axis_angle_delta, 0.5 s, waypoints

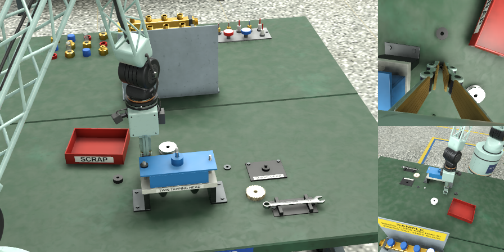R 235 -627 23, 0 0 -100, 79 -61 0, 12. Base. Camera -879 233 1137, 60 -56 -57, -70 -72 -3

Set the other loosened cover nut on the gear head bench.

position: 0.0 0.0 -0.1; rotation: 0.99 0.08 0.14 0.1; gripper: 2.3
base: 0.0 0.0 0.0
